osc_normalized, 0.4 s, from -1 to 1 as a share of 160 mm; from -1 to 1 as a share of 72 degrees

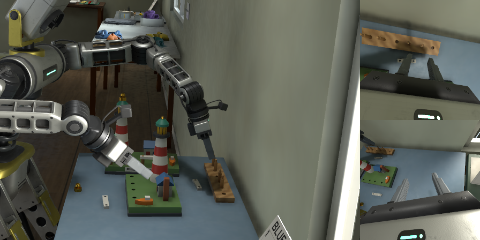R 461 -362 254, 63 44 -65, 58 -82 0, 60. L 600 134 136, 35 5 -94, 15 -99 0, 41. Base. Camera 680 -1564 728, -11 96 -28, 99 13 6

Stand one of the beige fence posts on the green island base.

[0.000, 0.000, 0.000, 0.000, 0.000, 0.000, -0.09, 0.185, 0.270, -0.277, 0.004, -0.014, -0.001, 0.26, 0.000, 0.000, 0.000]
